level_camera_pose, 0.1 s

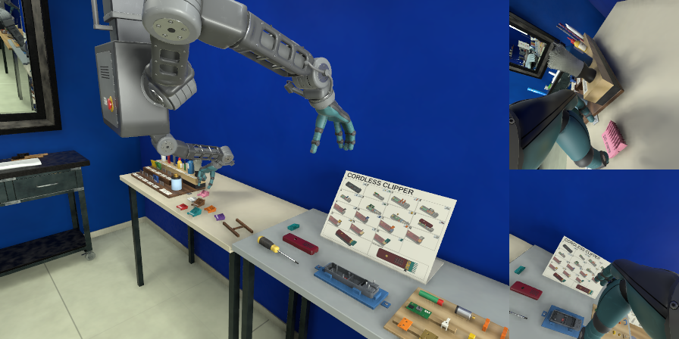R 216 193 857, 0 100 0, 83 0 55, 96, tips 15 -12 123, 21 106 124, 4 106 125, -13 107 122. L -264 614 1643, -22 93 -31, 82 1 -57, 38, tips 15 -10 124, 15 -83 126, 6 -44 74, -10 -40 66. Base. Camera 1534, 1 30 95, 100 -3 0
R554548464500600500583500555096t500500500i500500500m500500500r500500500 L434653661478593469582501443038t500500500i500500500m500500500r500500500 B500500500

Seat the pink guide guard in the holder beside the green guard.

L434656661478593469582501443038m500499499r500500499
